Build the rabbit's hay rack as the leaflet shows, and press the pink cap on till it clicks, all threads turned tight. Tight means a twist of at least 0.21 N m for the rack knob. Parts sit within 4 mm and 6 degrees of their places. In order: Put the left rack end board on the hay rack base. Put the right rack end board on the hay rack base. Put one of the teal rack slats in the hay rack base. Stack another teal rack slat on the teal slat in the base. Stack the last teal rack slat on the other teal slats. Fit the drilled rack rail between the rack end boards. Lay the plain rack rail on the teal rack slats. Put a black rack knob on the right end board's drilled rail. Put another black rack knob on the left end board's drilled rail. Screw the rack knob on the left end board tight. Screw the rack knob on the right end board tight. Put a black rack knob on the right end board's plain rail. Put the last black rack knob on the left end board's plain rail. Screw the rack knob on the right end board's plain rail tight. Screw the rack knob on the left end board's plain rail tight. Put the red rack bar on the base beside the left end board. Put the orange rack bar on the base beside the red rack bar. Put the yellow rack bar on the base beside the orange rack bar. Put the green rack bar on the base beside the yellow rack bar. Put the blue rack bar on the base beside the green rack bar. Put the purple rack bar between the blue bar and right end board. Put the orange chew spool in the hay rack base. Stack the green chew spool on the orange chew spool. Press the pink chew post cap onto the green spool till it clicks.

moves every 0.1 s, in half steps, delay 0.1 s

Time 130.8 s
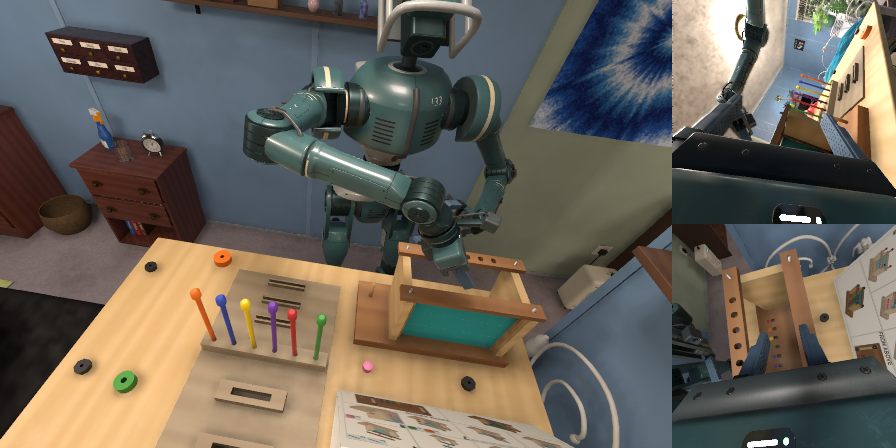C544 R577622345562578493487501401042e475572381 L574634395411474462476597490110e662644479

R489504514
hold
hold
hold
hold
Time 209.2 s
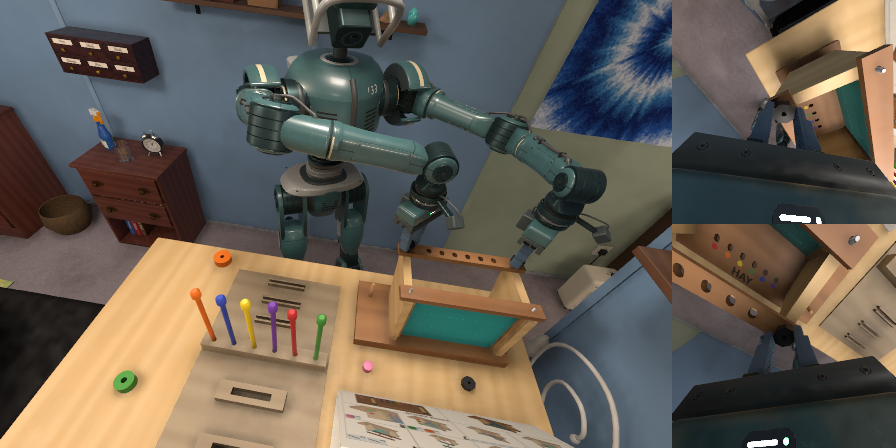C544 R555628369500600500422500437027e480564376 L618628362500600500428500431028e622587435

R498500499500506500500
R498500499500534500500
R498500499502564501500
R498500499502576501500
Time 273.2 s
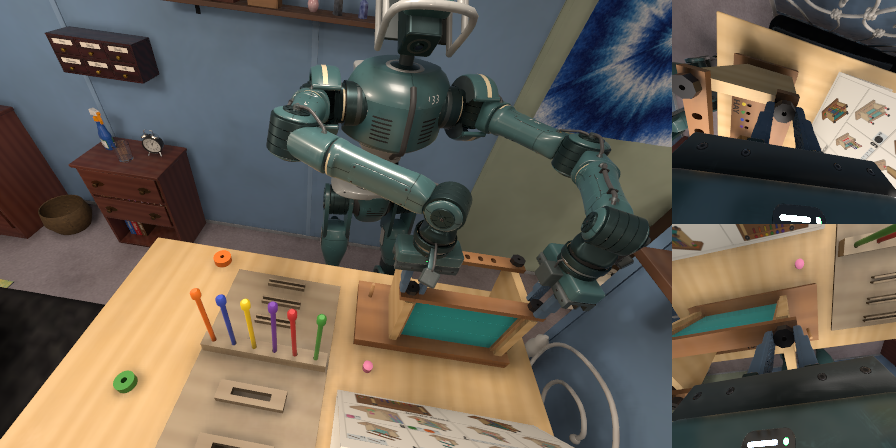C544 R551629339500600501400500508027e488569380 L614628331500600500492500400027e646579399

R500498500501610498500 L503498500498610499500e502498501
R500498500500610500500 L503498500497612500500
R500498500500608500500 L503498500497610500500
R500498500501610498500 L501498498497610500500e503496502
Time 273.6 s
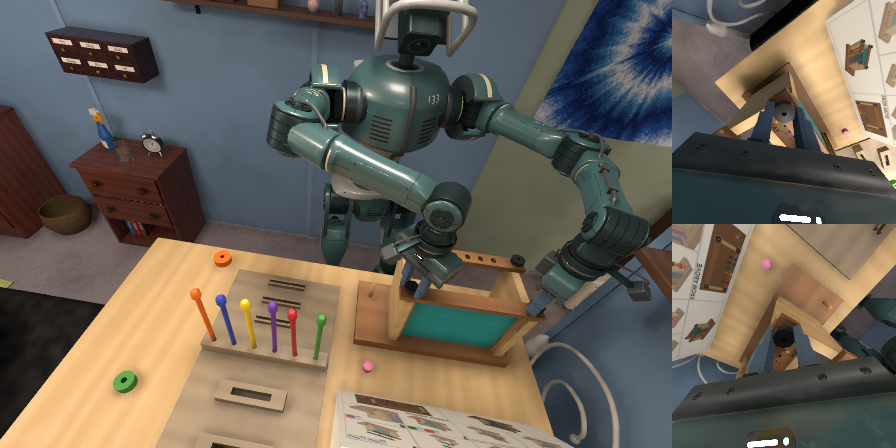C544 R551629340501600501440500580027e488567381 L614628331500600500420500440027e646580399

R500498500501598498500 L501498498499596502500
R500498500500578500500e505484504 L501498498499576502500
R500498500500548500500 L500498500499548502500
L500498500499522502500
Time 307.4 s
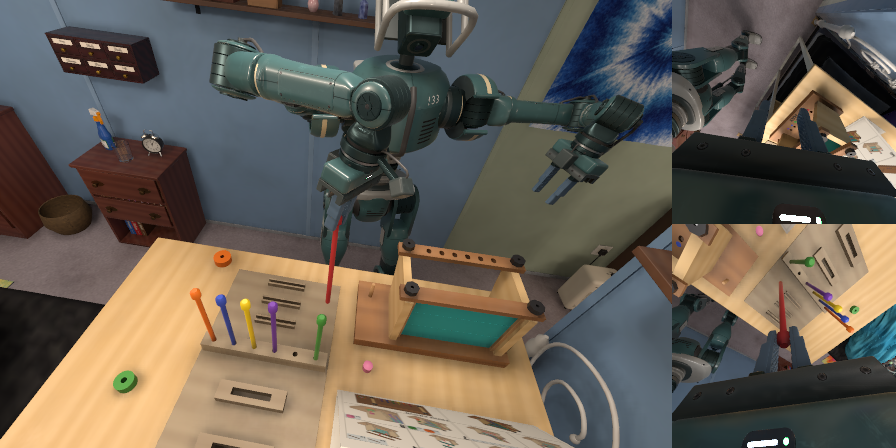C544 R510593348480598496444485419017e462550396 L642609400480598495522500403039e688582463

R530474523495428513500
R533474523495430513500
R536476526496428515500
R537478524496428515500
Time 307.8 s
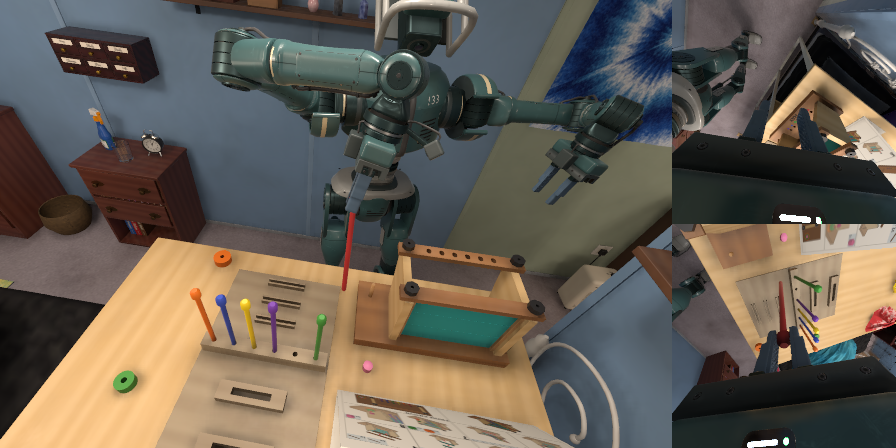C544 R516588353476595480497478402017e463546398 L642610400480598495522500403039e688582463

R538476522495428516500
R541476525495430516500
R543478523495430516500e507484508
R544480522495430516500
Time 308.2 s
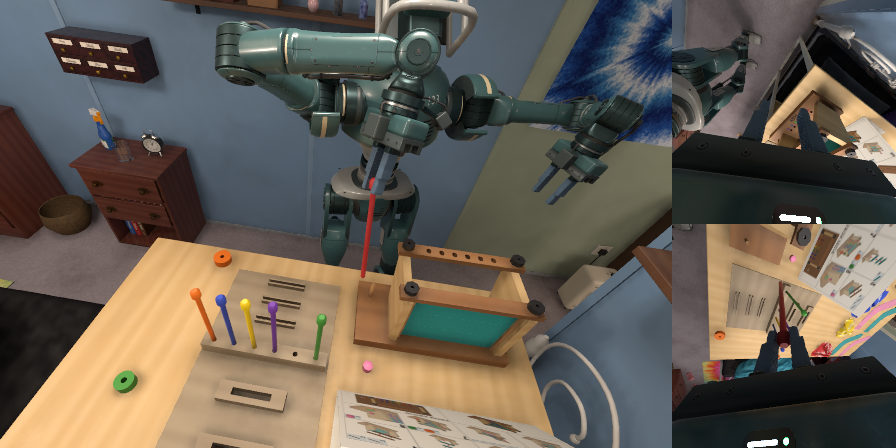C544 R525583359481591464551478417017e464544399 L642610400480598495522500403039e688582463

R547478524496428518500
R548480523496430518500
R551480522495428519500
R553482524495428519500
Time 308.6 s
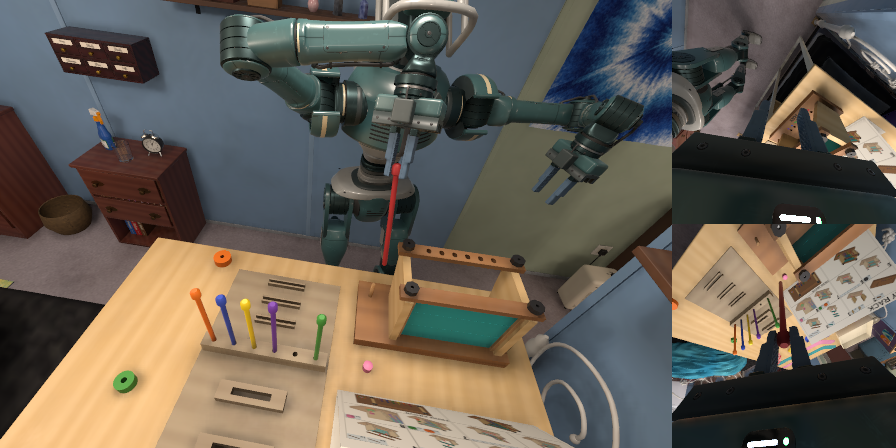C544 R536578364492588453589485458017e466542399 L642610400480598495522500403039e688582463

R556482523497430520500
R558484523497430520500e524492496
R560484521497430520500e525492494
R562484521497428520500e529496489
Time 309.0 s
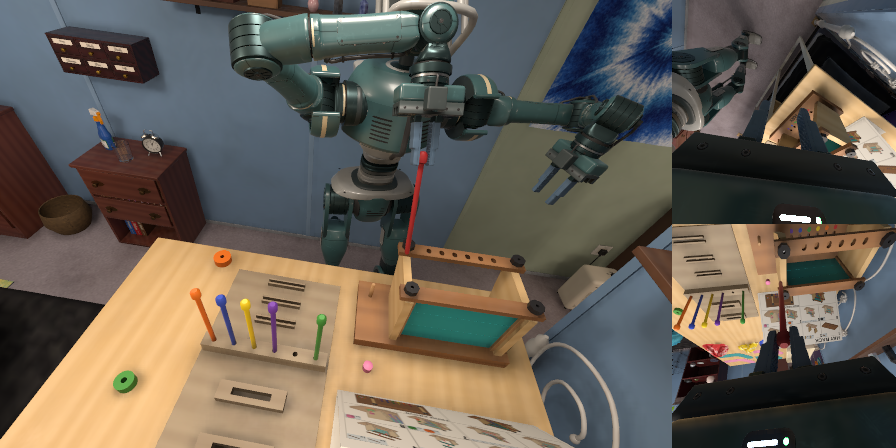C544 R547575369504586450600498504017e471541398 L642610400480598495522500403039e688582463

R565488521497430520500
R569490519498430522500
R573494517498430522500
R576496516498428522500
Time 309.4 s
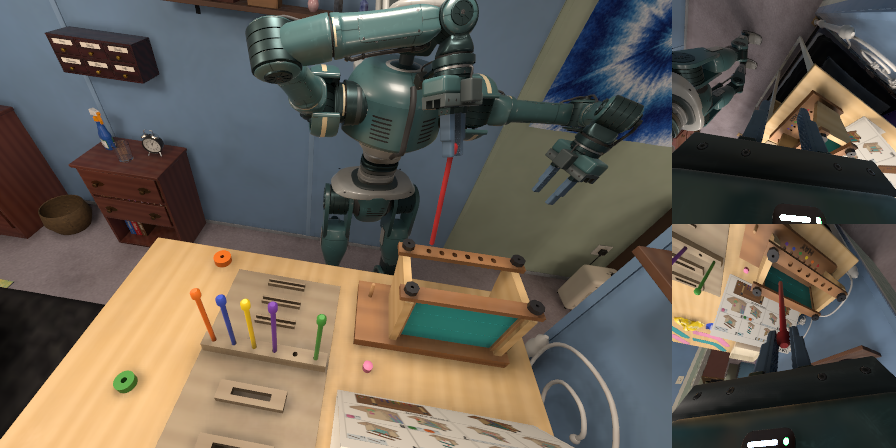C544 R563571374518587455578515561017e479540395 L642610400480598495522500403039e688581463

R584500515500440520500
R595504511502460514500
R600512505501482508500
R601520501502498504500
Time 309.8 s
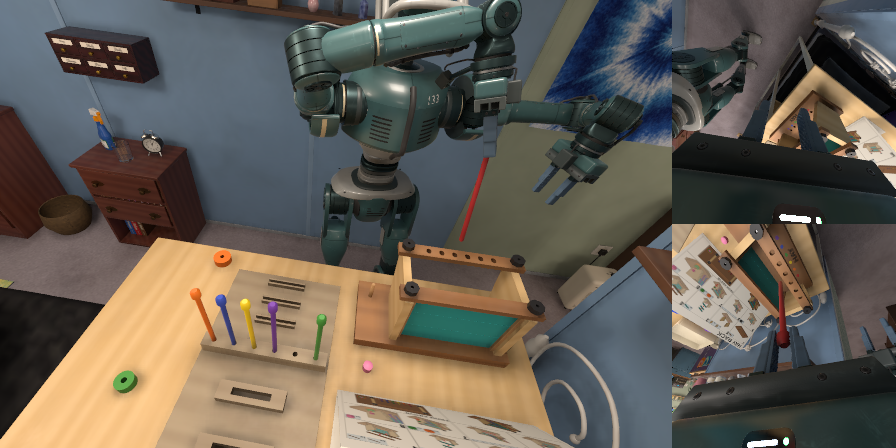C544 R583572377523591464547522586017e496541392 L642610400480598495522500403039e688581463

R596524497503504500500
R586528491503506500500
R567528489
R545520492
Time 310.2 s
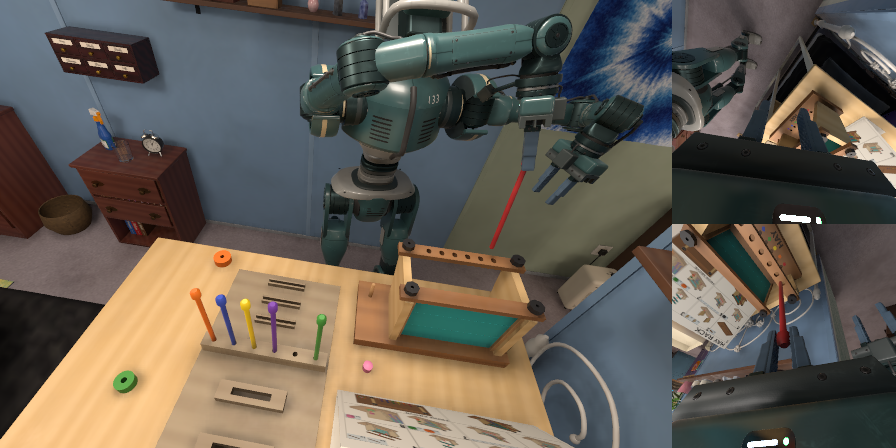C544 R603577376520592466548521585017e517543394 L642610400480598495522500403039e688581463

R522510494
hold
hold
hold
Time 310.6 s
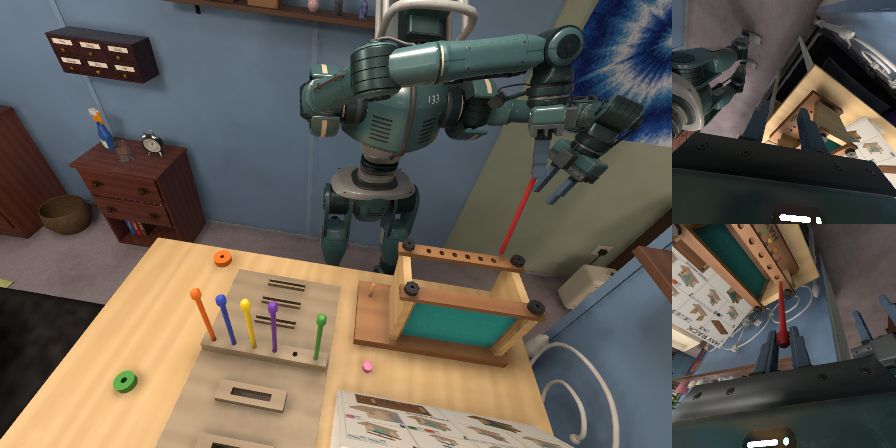C544 R608579375520592465549521585017e523545395 L642610400480598495522500403039e688581463

R500500500
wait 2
R497510500498500503500
R494518498498500506500e500498503
R494522498
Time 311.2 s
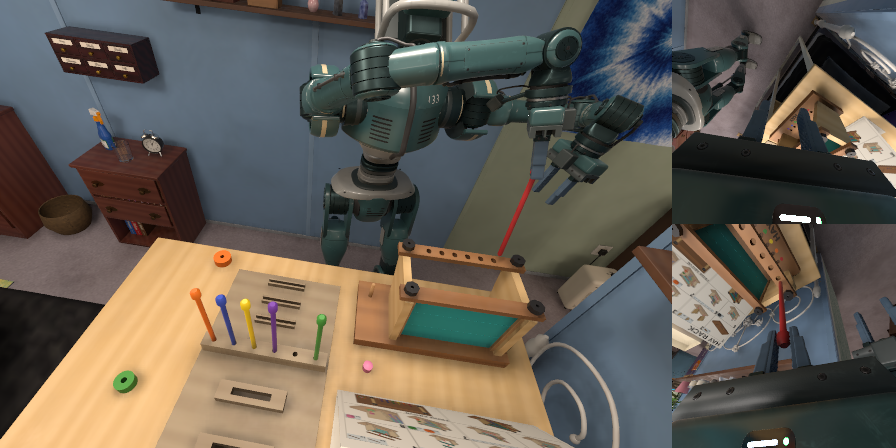C544 R607581375519592465548523585017e523545395 L642610400480598495522500403039e688581463

R497520498500502503500
R498520496
R498516496
R500508497
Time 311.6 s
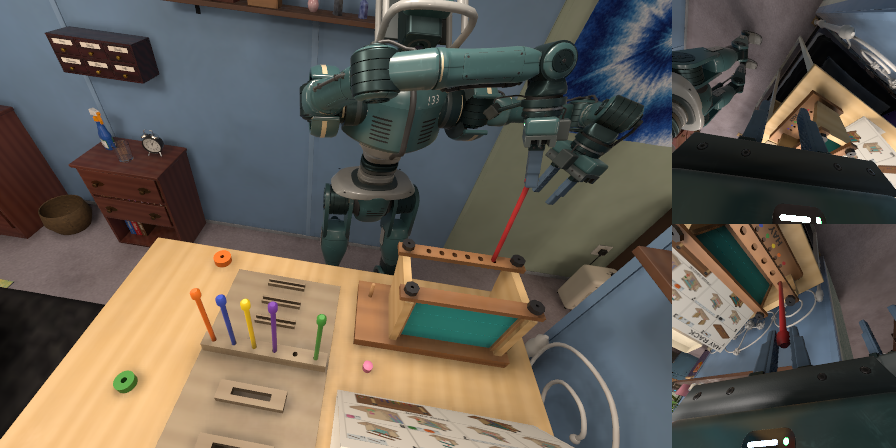C544 R607585374517592464549524584017e523546394 L642610400480598495522500403039e688582463

hold
R500500500
hold
R500502500
R500512497
R499524494
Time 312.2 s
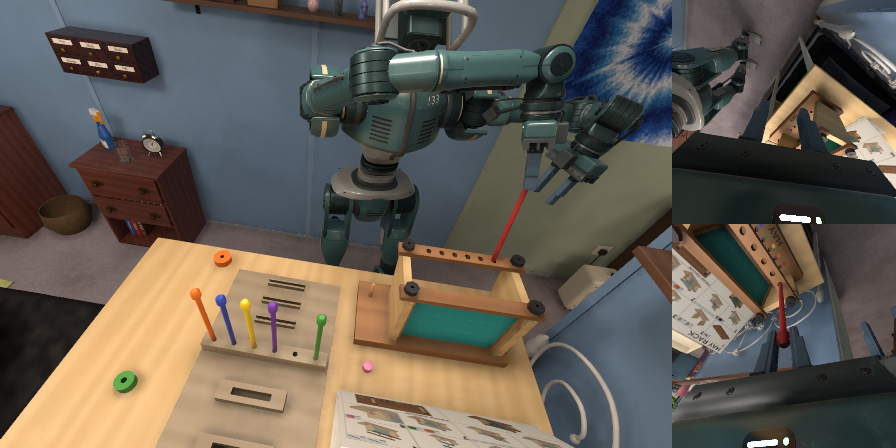C544 R607586374517592464549524584017e523546394 L642610400480598495522500403039e688582463

R499544489
R497562485
R496570482
R496570482503500500500
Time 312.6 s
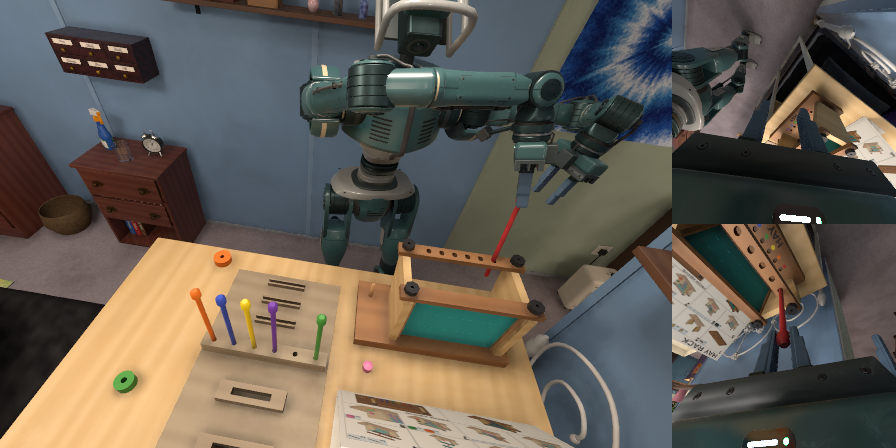C544 R606598371517592464549524584017e522550391 L642610400480598495522500403039e688582463

R496572482
R496574482
R498572483
R498566483
